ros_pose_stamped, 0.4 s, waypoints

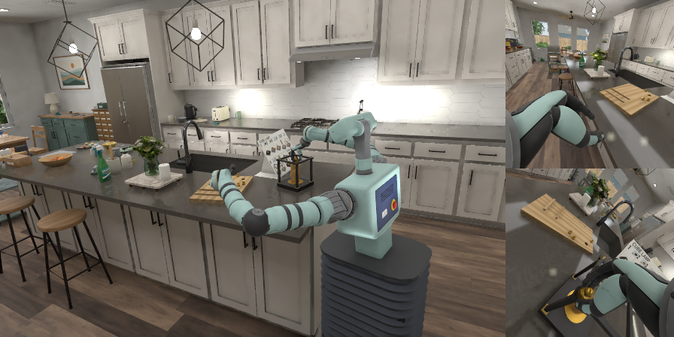R 595 -339 204, 0 0 -100, 100 -1 0, 24, tips 12 21 104, 20 58 105, 6 58 105. L 561 300 251, 18 -75 -64, -97 -23 0, 13, tips 13 -21 104, 13 -58 106, 6 -37 62. Base. Camera -469 1226 786, 64 -70 -31, -75 -66 -6
right_pose: {position: {x: 0.5949, y: -0.3393, z: 0.2044}, orientation: {x: 0.711, y: 0.703, z: -0.002, w: 0.000}}
right_gripper: {position: 0.0236}
right_thumb: {thumb_x: 0.0122, thumb_y: 0.0215, thumb_z: 0.1040}
right_index: {index_x: 0.0202, index_y: 0.0575, index_z: 0.1052}
right_middle: {middle_x: 0.0056, middle_y: 0.0578, middle_z: 0.1046}
left_pose: {position: {x: 0.5607, y: 0.3000, z: 0.2507}, orientation: {x: 0.709, y: -0.564, z: 0.332, w: 0.262}}
left_gripper: {position: 0.0134}
left_thumb: {thumb_x: 0.0127, thumb_y: -0.0214, thumb_z: 0.1044}
left_index: {index_x: 0.0132, index_y: -0.0579, index_z: 0.1059}
left_middle: {middle_x: 0.0056, middle_y: -0.0369, middle_z: 0.0623}
base: {forward: 0.0000, left: 0.0000, turn_left: 0.000}

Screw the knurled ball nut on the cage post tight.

right_pose: {position: {x: 0.5956, y: -0.3417, z: 0.2040}, orientation: {x: 0.375, y: 0.927, z: -0.001, w: -0.002}}
right_gripper: {position: 0.0240}
right_thumb: {thumb_x: 0.0124, thumb_y: 0.0212, thumb_z: 0.1040}
right_index: {index_x: 0.0202, index_y: 0.0569, index_z: 0.1051}
right_middle: {middle_x: 0.0057, middle_y: 0.0580, middle_z: 0.1045}
left_pose: {position: {x: 0.5611, y: 0.2997, z: 0.2505}, orientation: {x: 0.709, y: -0.564, z: 0.332, w: 0.262}}
left_gripper: {position: 0.0131}
left_thumb: {thumb_x: 0.0131, thumb_y: -0.0207, thumb_z: 0.1044}
left_index: {index_x: 0.0135, index_y: -0.0570, index_z: 0.1059}
left_middle: {middle_x: 0.0056, middle_y: -0.0370, middle_z: 0.0623}
